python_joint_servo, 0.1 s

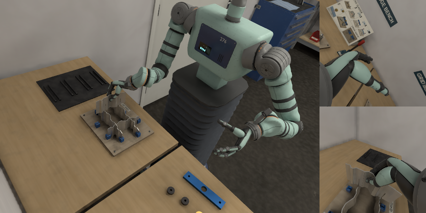R joints 21 -1 -20 104 8 -136 160, 475 -188 146, 53 -1 -85, 0 -100 1, 0, tips 13 33 104, 18 43 103, 4 41 102. L joints -15 38 16 138 59 -47 125, 402 304 322, 64 -76 8, -72 -57 39, 81, tips 13 10 103, 18 -89 104, 3 -89 105. Torso joints 374. Base. Camera 924 456 854, -58 -46 -68, -72 67 17
right.servo_j([0.361, -0.018, -0.356, 1.819, 0.138, -2.371, 2.784])
right.gripper.move(0.000)
right.move_thumb(0.013, 0.033, 0.104)
right.move_index(0.018, 0.043, 0.103)
right.move_middle(0.004, 0.041, 0.102)
left.servo_j([-0.256, 0.662, 0.282, 2.402, 1.036, -0.813, 2.182])
left.gripper.move(0.081)
left.move_thumb(0.013, 0.010, 0.103)
left.move_index(0.018, -0.089, 0.104)
left.move_middle(0.003, -0.089, 0.105)
torso.move(0.374)
base.move(0.000, 0.000, 0.000)

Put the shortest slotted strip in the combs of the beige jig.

right.servo_j([0.349, -0.002, -0.367, 1.798, 0.143, -2.338, 2.781])
right.move_thumb(0.014, 0.047, 0.100)
right.move_index(0.017, 0.035, 0.100)
right.move_middle(0.004, 0.036, 0.099)
base.move(0.000, 0.000, -0.001)
